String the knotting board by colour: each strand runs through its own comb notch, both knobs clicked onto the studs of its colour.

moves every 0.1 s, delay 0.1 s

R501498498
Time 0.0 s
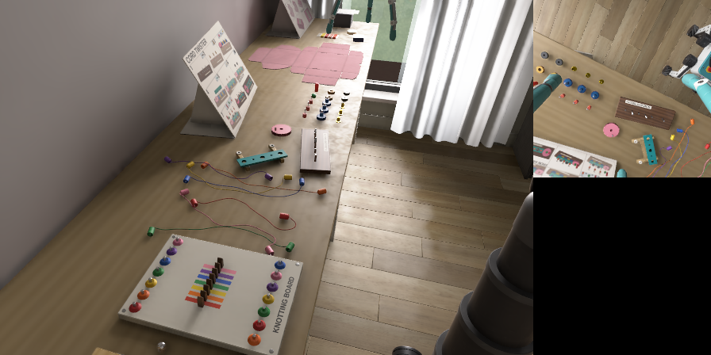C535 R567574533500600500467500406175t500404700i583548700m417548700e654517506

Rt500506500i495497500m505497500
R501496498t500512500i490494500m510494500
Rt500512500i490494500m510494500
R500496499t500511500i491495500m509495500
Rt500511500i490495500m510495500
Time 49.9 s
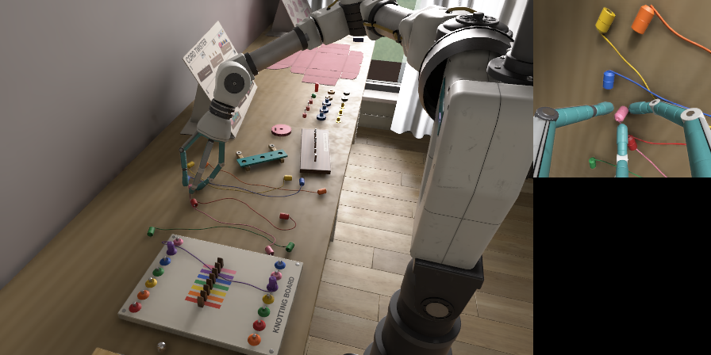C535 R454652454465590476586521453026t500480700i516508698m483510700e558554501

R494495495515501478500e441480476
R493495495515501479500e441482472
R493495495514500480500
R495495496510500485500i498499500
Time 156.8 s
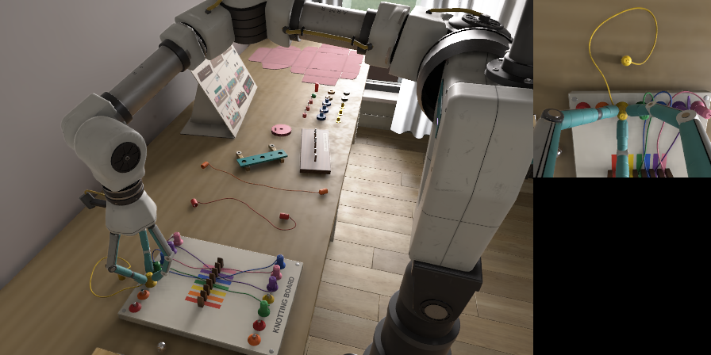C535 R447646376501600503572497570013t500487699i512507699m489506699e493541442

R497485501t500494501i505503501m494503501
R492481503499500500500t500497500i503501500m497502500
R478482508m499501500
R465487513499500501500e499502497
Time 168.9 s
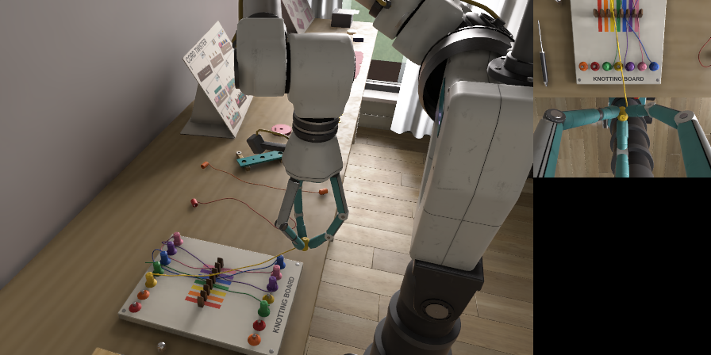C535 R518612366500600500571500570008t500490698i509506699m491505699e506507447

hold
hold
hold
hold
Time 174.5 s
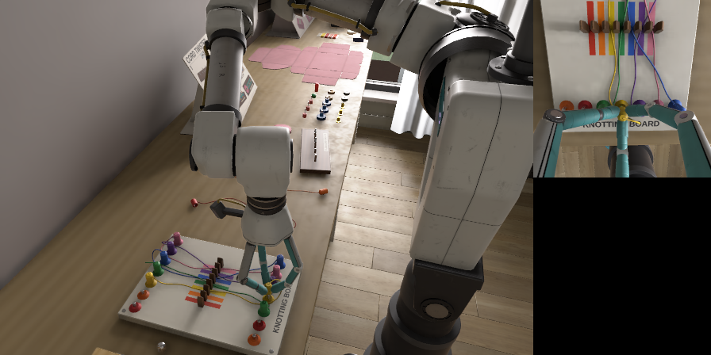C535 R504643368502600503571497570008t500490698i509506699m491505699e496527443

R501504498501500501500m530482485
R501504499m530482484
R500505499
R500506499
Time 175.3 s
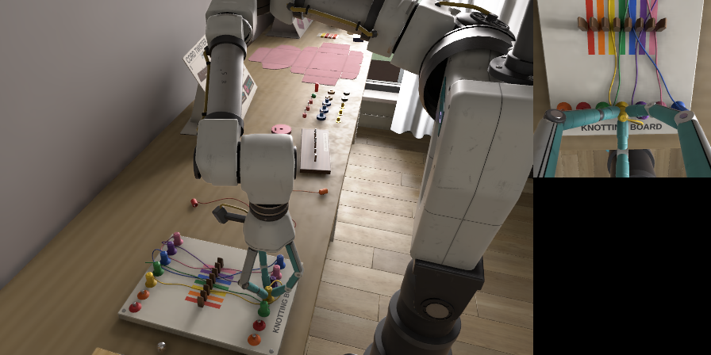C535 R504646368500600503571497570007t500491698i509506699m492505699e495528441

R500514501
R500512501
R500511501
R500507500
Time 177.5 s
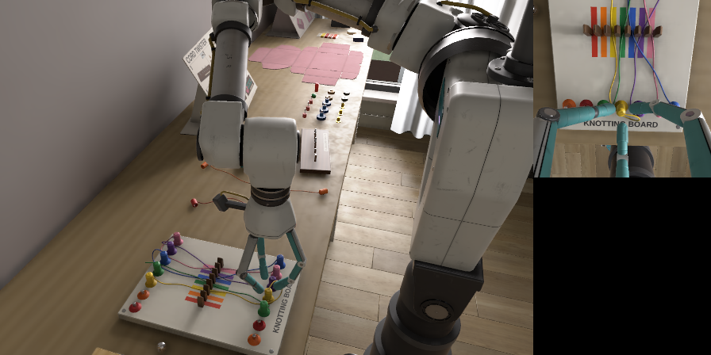C535 R503640370498600498570503572023t500482699i516509699m485509699e499524448

R476489567490495506500
R473496575491495506500e579515586
R472498578491495506500e584520576
R471500579491495506500e586523565
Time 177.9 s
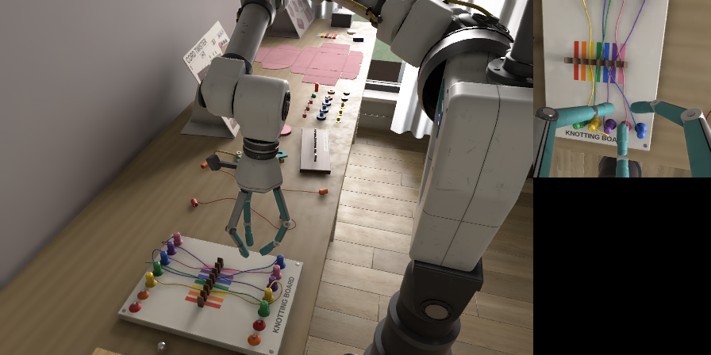C535 R495636388492599486565516574026t500481699i517510700m483510700e519525476

R470500579491495506500
R471500579491495507500
R470499579491495507500
R471500580491495507500
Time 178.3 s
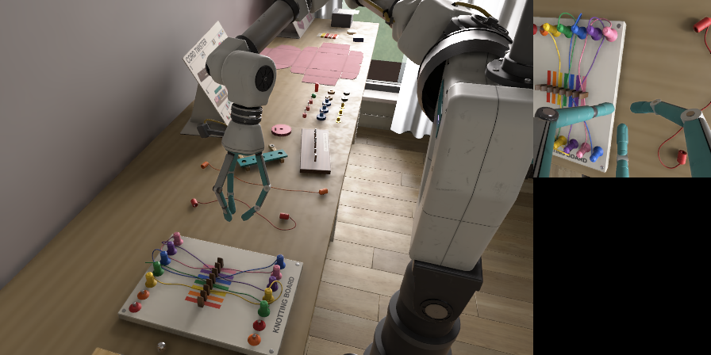C535 R485636413487596475560527575026t500481699i517510700m483510700e545533495

R471500580492496508500e552528517
R471501580492496508500e540524511
R471500580492496508500
R471500580491495508500
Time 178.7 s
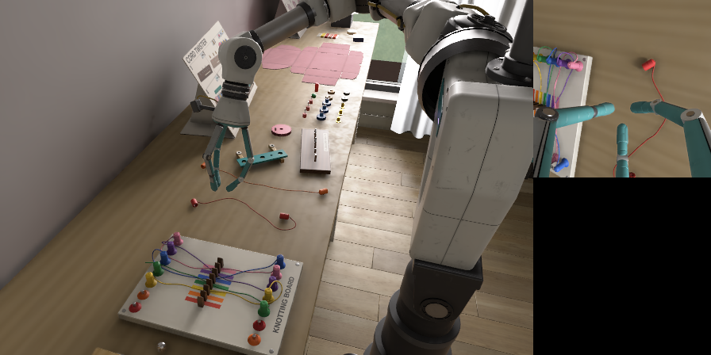C535 R474635437482592465554539574026t500481699i517510700m483510700e563542502

R470501580491495508500
R470501579492496509500
R472503575492496509500
R477512562492496509500
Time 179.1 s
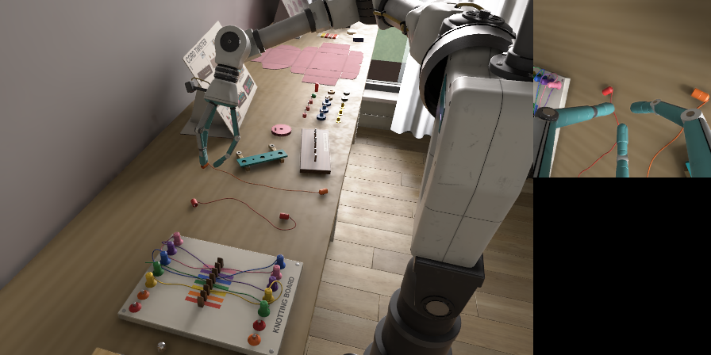C535 R464636462477586454547551572026t500481699i517510700m483510700e566549503

R483521547492496509500
R490525529492496509500
R495523516493497508500
R499516507495498506500
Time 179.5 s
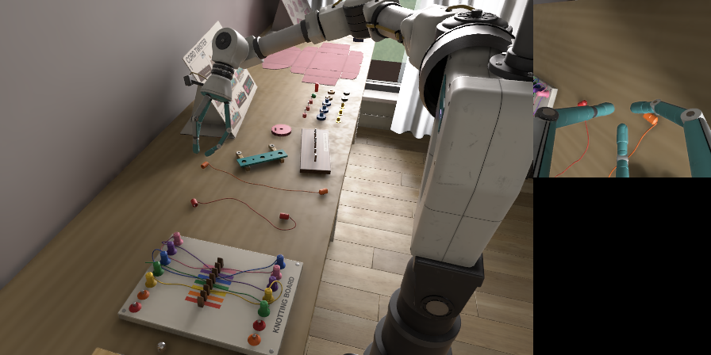C535 R457641479472579445538562569026t500481699i517510700m483510700e562557502

hold
hold
hold
hold
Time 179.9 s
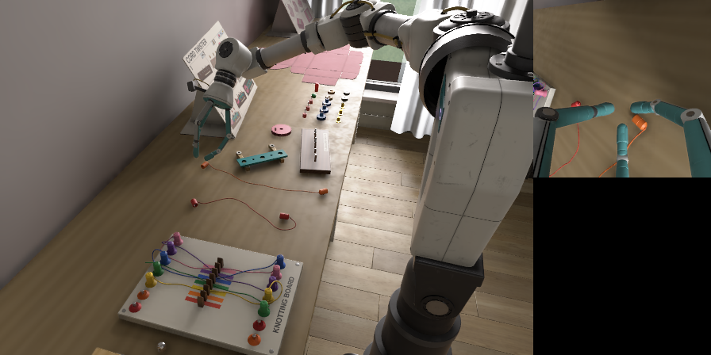C535 R456645481469575441534567566026t500481699i517510700m483510700e561562501

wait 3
R501498498
hold
hold
R505506502e499502500
R509514505500501500500
R510518506
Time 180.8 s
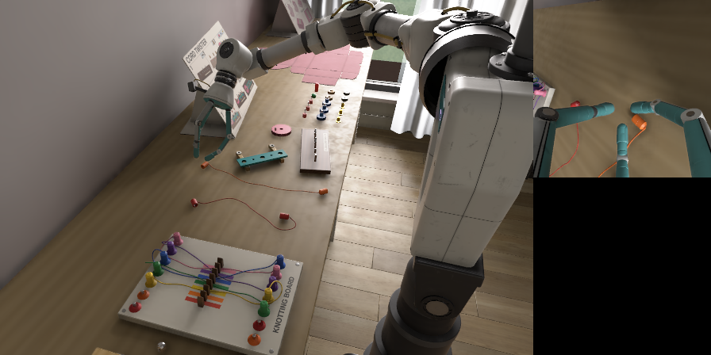C535 R457646481469575441534567566026t500481699i517510700m483510700e561562501

R508516505
R505512502500501500500
R503509500t500502501i497498500m503498500
R501506499t500504501i495497500m504497500
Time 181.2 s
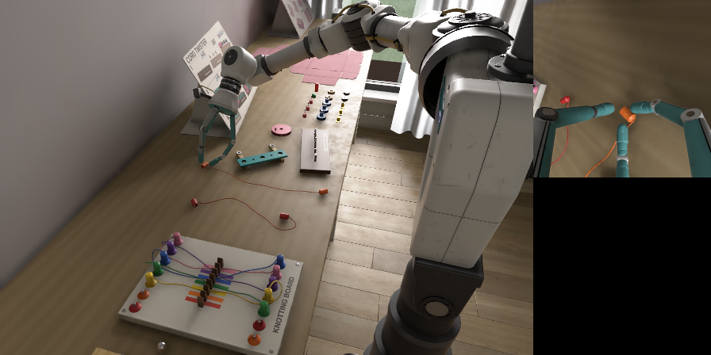C535 R459651483469574441535567566025t500481699i517510700m484510700e562563501

R501503499t500504500i495497500m505497500
R500502499t500502499i498499499m501499499
Rt500506498i493496497m507496497
Rt500508498i491495497m509495497
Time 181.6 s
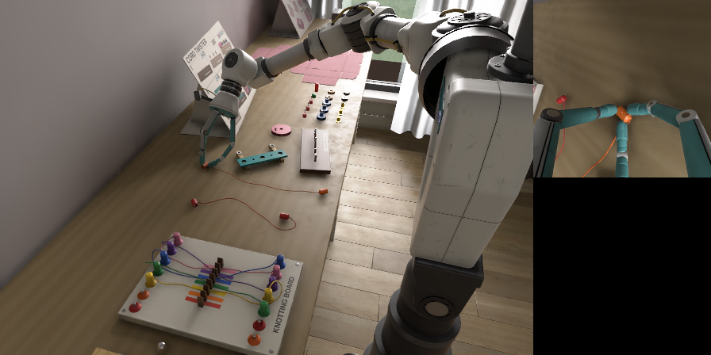C535 R459653484468574441535567566016t500486699i512507699m487506699e562564501

R501499498501500500500
R500497496507500496500
R499494493514500492500i491497497m509497497
R497492491519500489500t500504499
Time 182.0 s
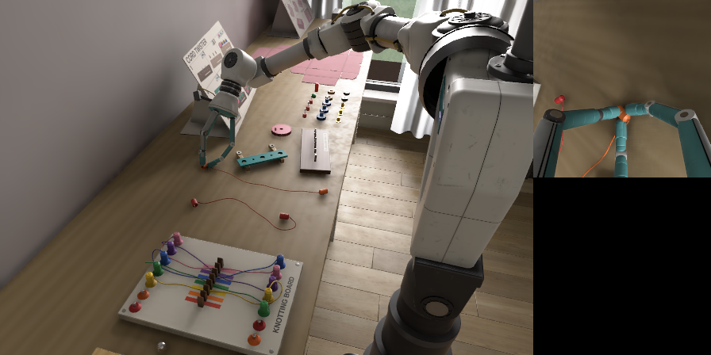C535 R459653483470577444536564568010t500490698i511505699m489505699e562564501

R496492490522500488500
R495492490523500488500
R495493489523500487500e469466492
R494494489523500487500e465467489
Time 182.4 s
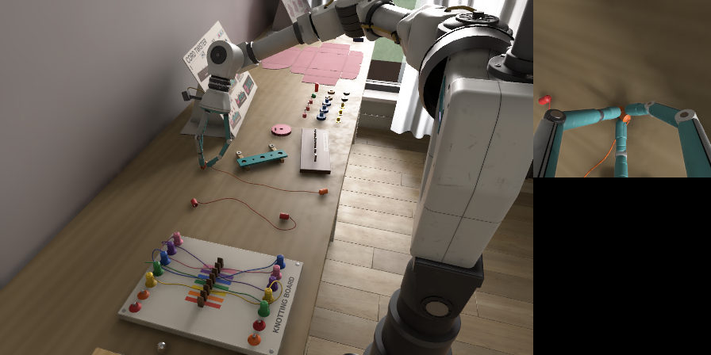C535 R458652482480591463543542580009t500491698i511505699m489505699e557555501

R494495489524500487500i491496497e460473486
R494496489524500487500e460481484
R495497489524500487500e457486481
R494498488523500488500e457490479
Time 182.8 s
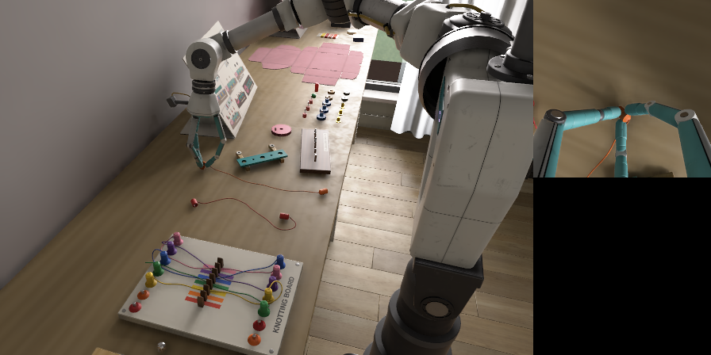C535 R457651480494599488547514587009t500491698i511505699m489505699e546545497

R494499488523500488500i491497497e453493475
R494500488523501488500e451494471
R494501488524501487500e451501468
R494503488524500487500e451506465
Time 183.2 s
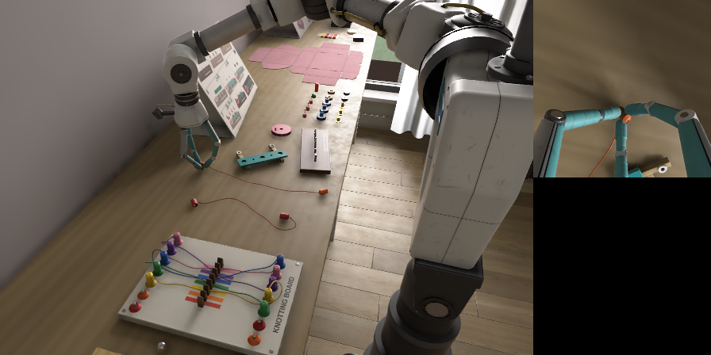C535 R456651478507599513547485587009t500491698i511505699m489505699e532542490

R494504488522500488500
R496503491516500491500t500500499i495498498m506498498
Rt500494501i501502500m500502500
Rt500490502i505504501m496504501
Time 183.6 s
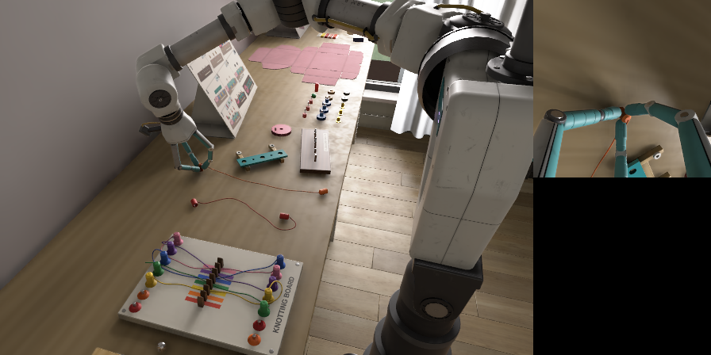C535 R455652477518592534544461581009t500491697i511505699m488505699e517543478

Ri505504501m496504501
Rm496503501
R501499499499500501500t500498500m498501500
R502498501493500504500t500498500
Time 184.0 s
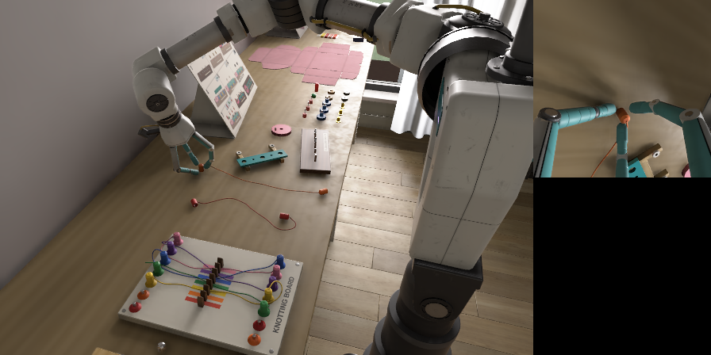C535 R455652477519591536544459580023t500483699i516509700m484509700e516543477

R503496504487500508500t500497501
R505495506482500510500t500497501
R505495507479500512500
R505495507478500512500t500500499
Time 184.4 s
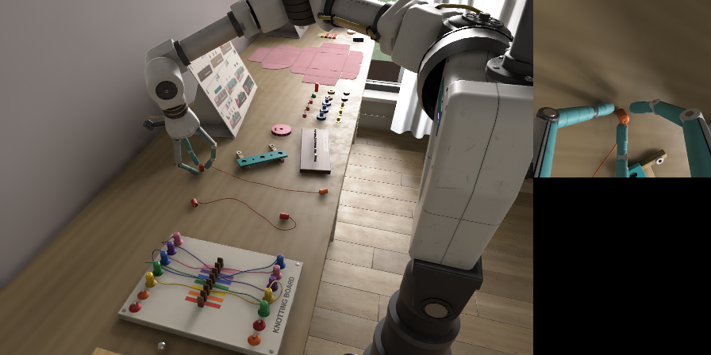C535 R456652477512597523546474585025t500481700i516509700m484509699e523543483

R505495507479500512500t500501500
R504495505485500509500t500501500
hold
Rm501500500
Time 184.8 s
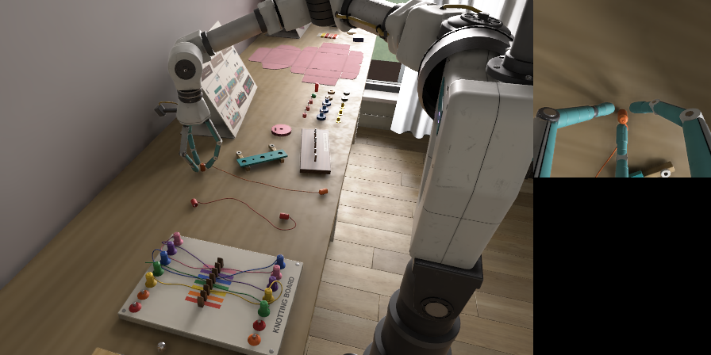C535 R456651478501600502548498588025t500481700i516509700m484509699e537546493

R500498499499500501500
hold
hold
R501499498
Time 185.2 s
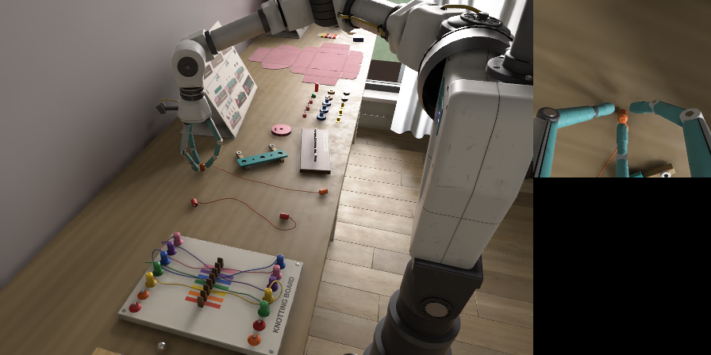C535 R456651478500600500548500588024t500481700i516509700m484509699e539547494

Rt500501500i499500500
R502499498t500503499i496498499m504498499
R505499499t500509497i489494496m511494496
R506498499t500505500i496498500m504498500
Ri502502501m497502501
Rt500500501i498499500m502499500
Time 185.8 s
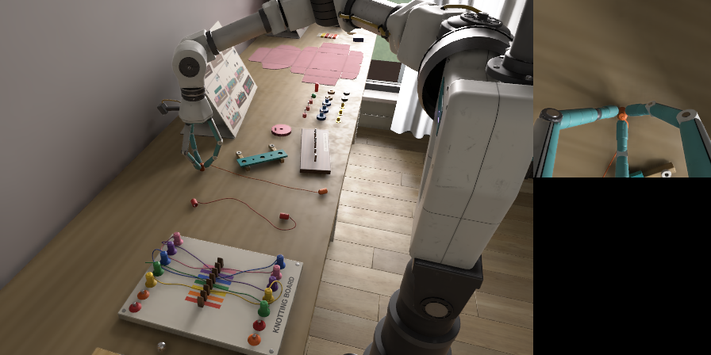C535 R457651478500600500548500588012t500488698i511506698m490506698e540547494

Rt500508497i488493496m512493496
Rt500514494i480488492m520488492
Rt500515494i480489491m520489491
Rm519489492
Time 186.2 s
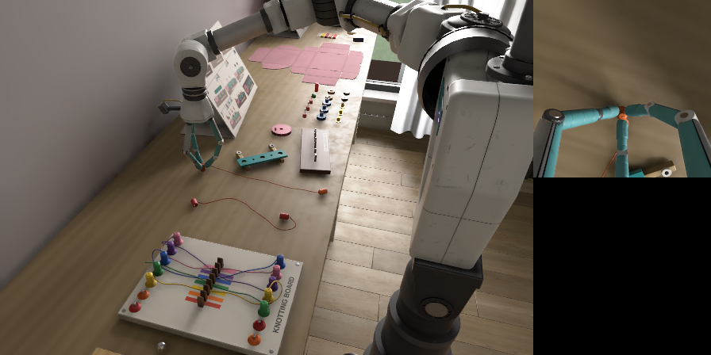C535 R457651478500600500548500588009t500489698i509505698m491505698e540547494

R500497499
R501493499500501500500
R502488498500502500500
R507479497500504500500
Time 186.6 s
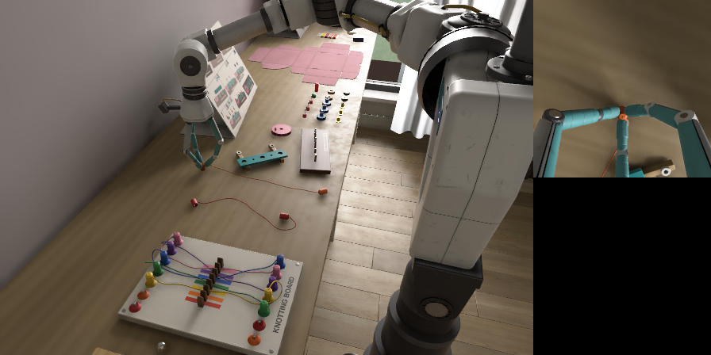C535 R457650478500600500548500588008t500490698i509505698m491505698e540546494

R513469494500504500500
R526459490500505500500
R539451484500505500500e538476513
R552447480500505500500
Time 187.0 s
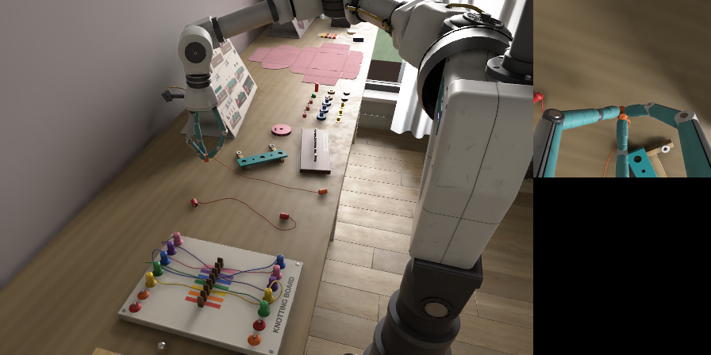C535 R462641477499600500552500585008t500490698i509505698m491505698e544543496

R559446478500505499500
R562447477500505499500
R563448476500505499500
R563448476500505499500
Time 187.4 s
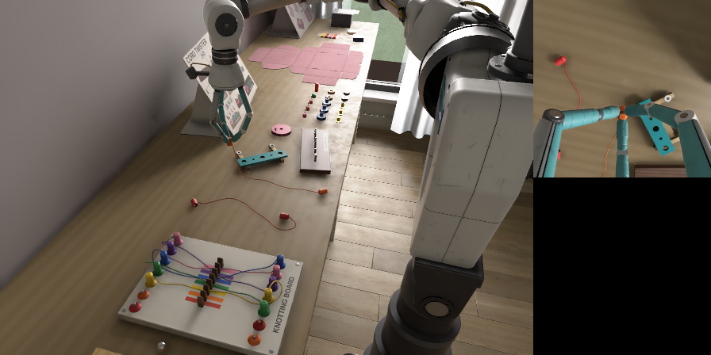C535 R480624471499600501557500582008t500490698i509505698m491505698e561536501

R563448475499505499500
R563448476499505499500
R563447476499505499500e551500500
R562447476500505499500
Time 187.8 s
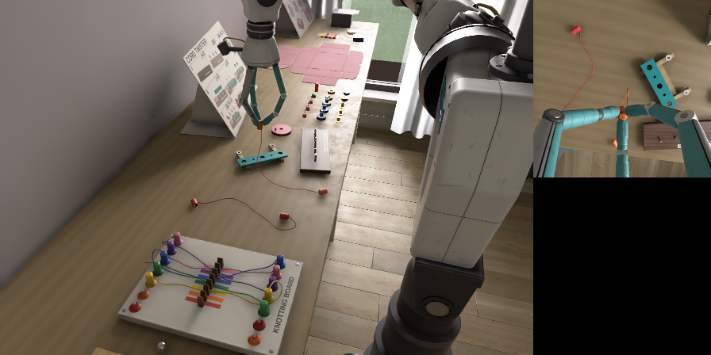C535 R500608464499600500561501579008t500490698i509505698m491505698e578535503

R563447475500505498500
R561446476500505498500
R558444478500505498500
R549441481500504499500
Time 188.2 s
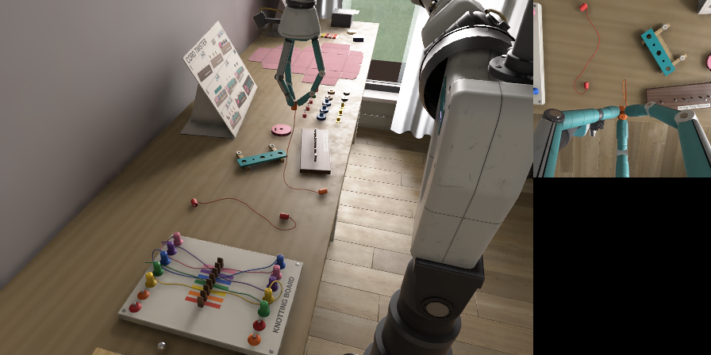C535 R520591457499600501566500575008t500490698i509505698m491505698e592535503

R537440485500504499500
R523444490499505499500
R513452494499505498500
R506466496
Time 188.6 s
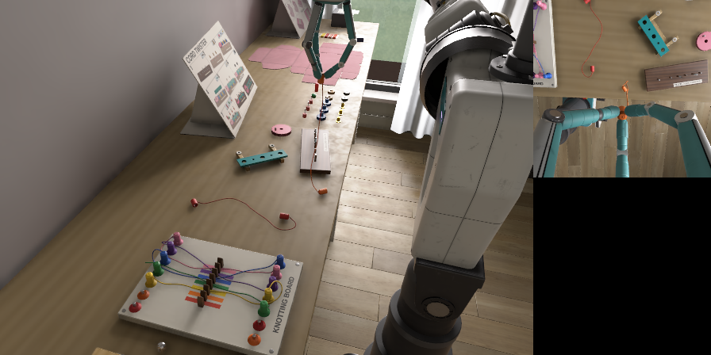C535 R531573453499600500569501572008t500490698i509505698m491505698e597534502

R503480497500502499500
R501490498
hold
hold
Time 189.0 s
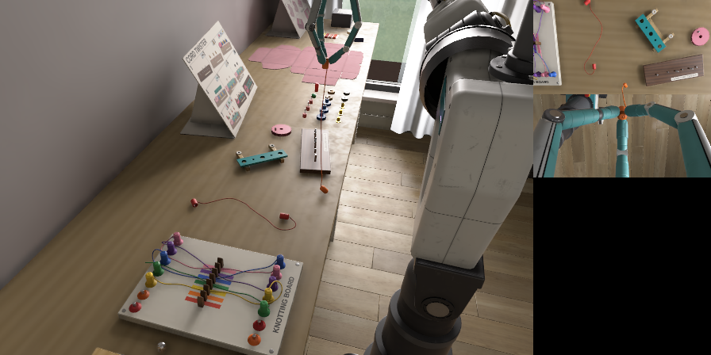C535 R532566453500600500571500570008t500490698i509505698m491505698e596531502

hold
hold
hold
R499498497
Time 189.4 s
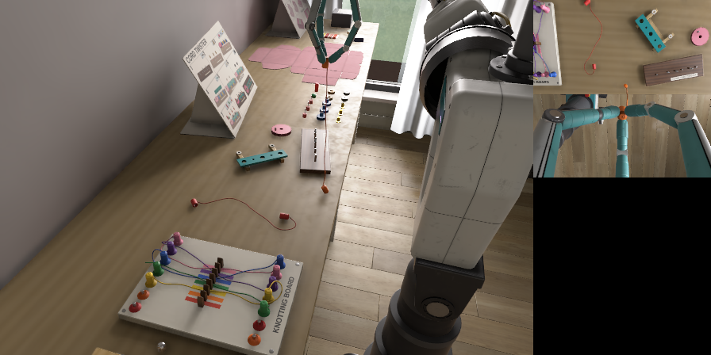C535 R532566453500600500571500570008t500490698i509505698m491505698e595530502

R492489492e495489498
R483478486
R476469481
R473466478
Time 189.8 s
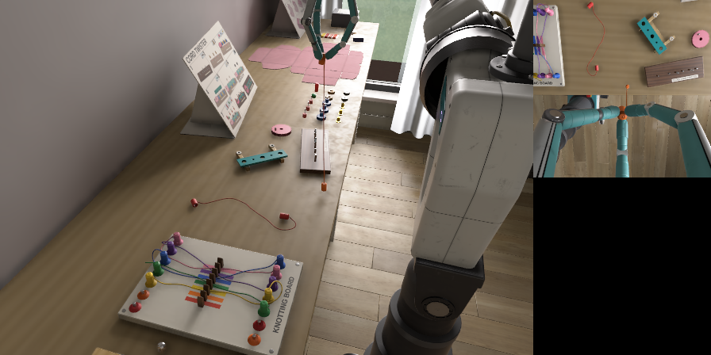C535 R529563451500600500571500570008t500490698i509505698m491505698e593527501

R472465477
R471466476
R463475471e464467486
R455485465e458468483
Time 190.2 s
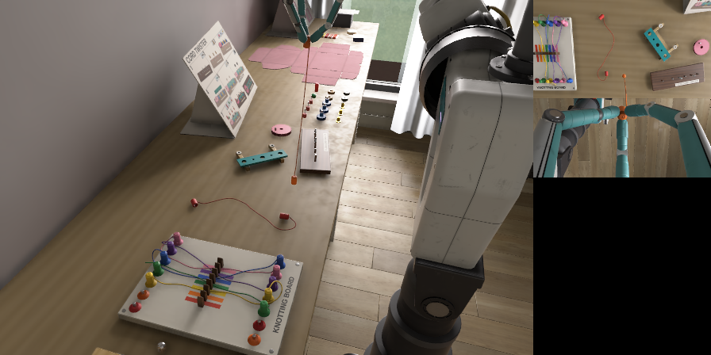C535 R520552444500600500571500570008t500490698i509505698m491505698e582515498

R448494460e452469480
R444498457e448473477
R443499457e447476475
R444499457e447479472
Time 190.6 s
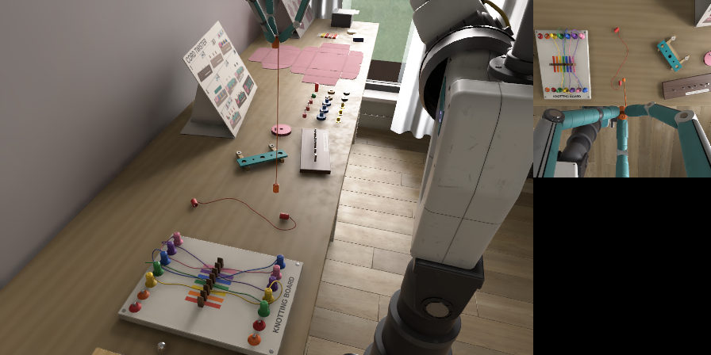C535 R504550431501600500571499570008t500490698i509505698m491505698e566504491

R444499457
R444500457
R443500457
R444500457
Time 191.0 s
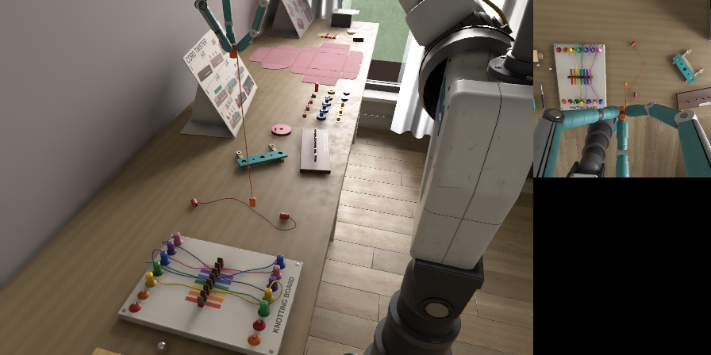C535 R486550418501600500571499570008t500490698i509505698m491505698e548497481

R444499457e452491460
R444499457e454493457
R444499457e455495454
R444500457
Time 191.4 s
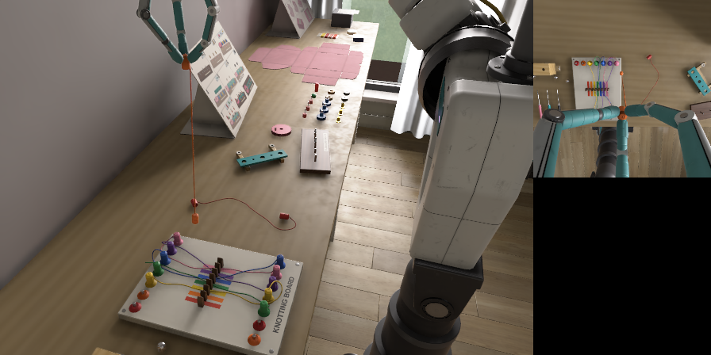C535 R468550405501600500571499570008t500490698i509505698m491505698e531494467

R443499457
R444499457
R444499457
R446500458
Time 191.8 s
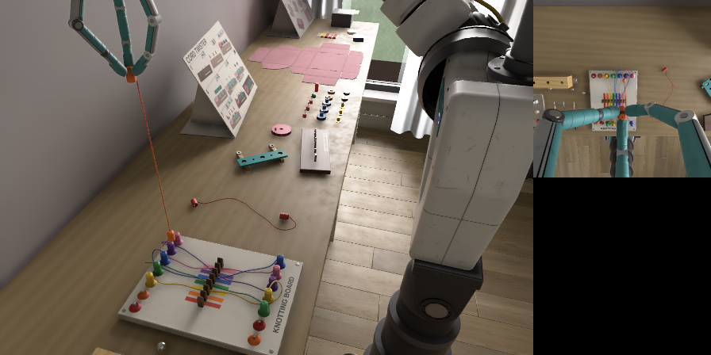C535 R449550391501600500571499570008t500490698i509505698m491505698e517494450

R453506464
R463512471
R477511482
R489507490
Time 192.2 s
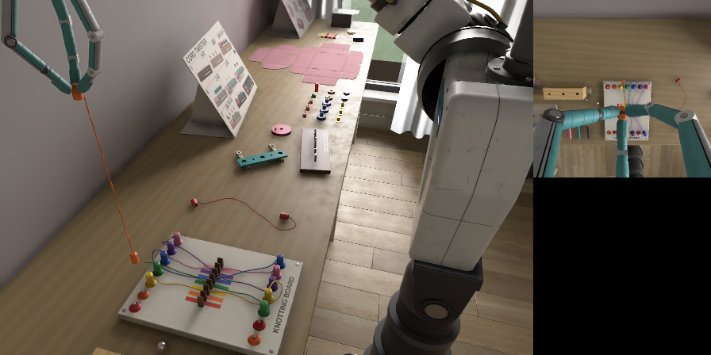C535 R434552380501600500571499570008t500490698i509505698m491505698e506498433

R497502496
hold
hold
R499501497
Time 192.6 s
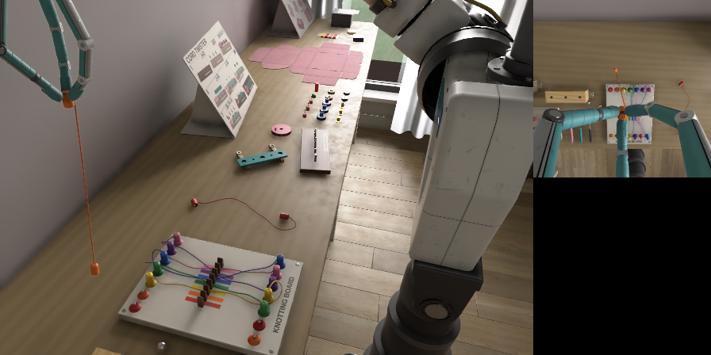C535 R433553379500600500571500570008t500490698i509505698m491505698e504499430

R492509492
R483518486
R476526481
R475529479
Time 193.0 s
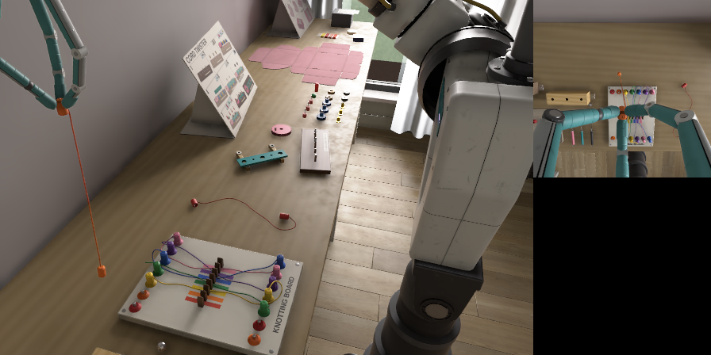C535 R430557377500600500571500570008t500490698i509505698m491505698e502501428

R482530484
R489531491
R489534498
R485539503
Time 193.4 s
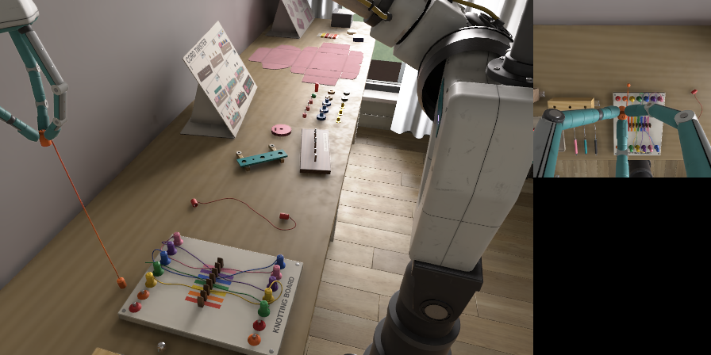C535 R423567372500600500571500570008t500490698i509505698m491505698e497507421

R480546504
R477553503501500500500
R478559501
R482562497
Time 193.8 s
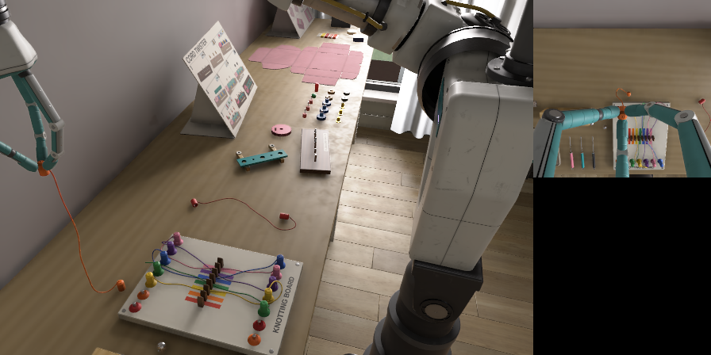C535 R417582374500600500571500570008t500490698i509505698m491505698e494516420

R488564493e489532490
R495564489e490532492
R504563485501500501500e493528497
R512562484e495525504
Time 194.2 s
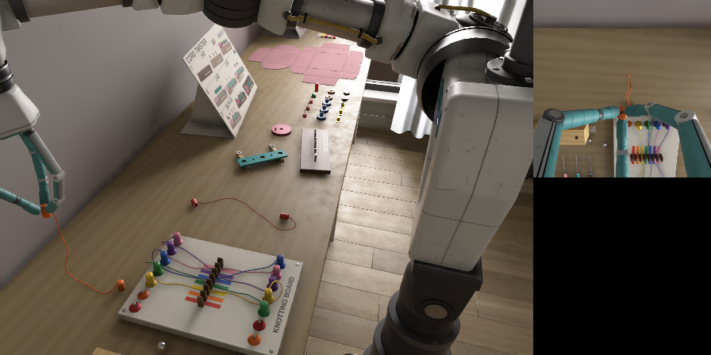C535 R413602372501600501571499570008t500490698i509505698m491505698e490526417

R523559487
R533554491
R544547496500500500500
R551541499
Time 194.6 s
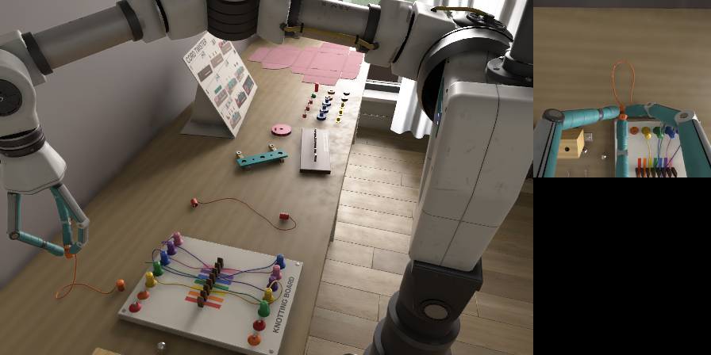C535 R420621368500600502571499570008t500490698i509505698m491505698e489532421

R555538502501500499500
R555537502
R547535501
R537532500
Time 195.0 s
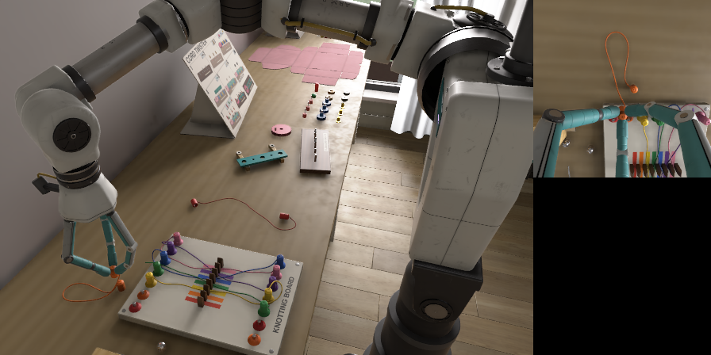C535 R436634369500600503571498570008t500490698i509505698m491505698e491532431

R524525499
R514517498
R507509498
hold
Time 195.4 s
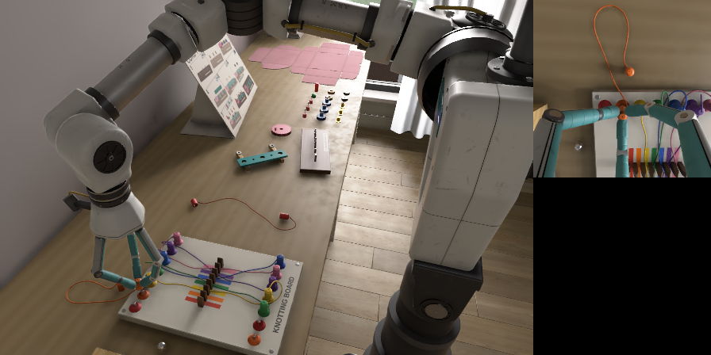C535 R444642369500600503571498570008t500490698i509505698m491505698e492534434

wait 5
R501500499
hold
hold
R501501500501500500500t500519492i473485487m526485487
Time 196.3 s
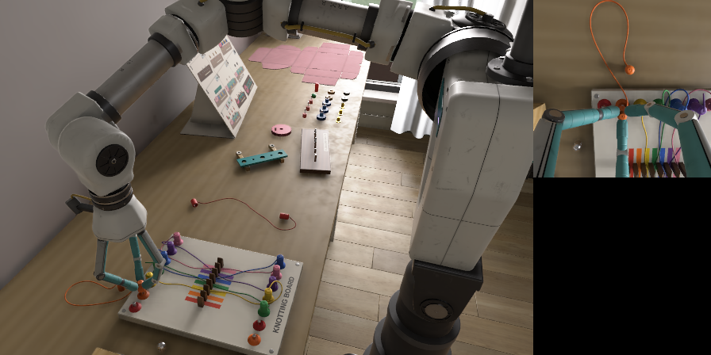C535 R445643369501600503571498570008t500490698i509505698m491505698e491535434

R501502500501500501500t500521492i472484486m528484486
R501503500i471484486m528483486
R501503499t500520492
R500504499
